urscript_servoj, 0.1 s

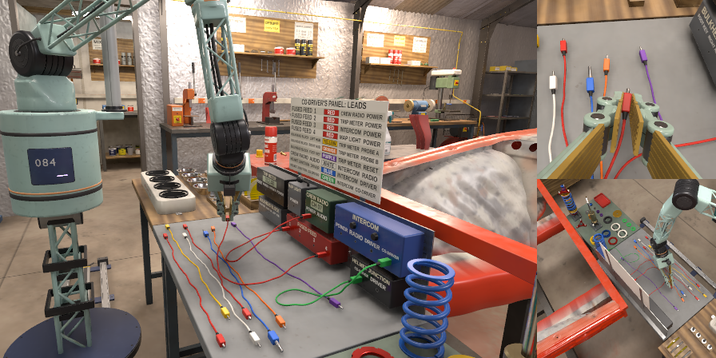R joints -37 64 105 -136 -44 12, 421 497 102, -58 17 -80, 29 96 0, 11. Torso joints 318. Camera 1513 123 483, -88 42 -23, 42 91 1
servoj([-0.6413, 1.1243, 1.8392, -2.3653, -0.7682, 0.2078])
rq_move(239)
set_torso([0.318])

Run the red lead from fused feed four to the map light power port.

servoj([-0.5949, 1.0971, 1.8998, -2.2931, -0.7478, 0.1775])
rq_move(255)
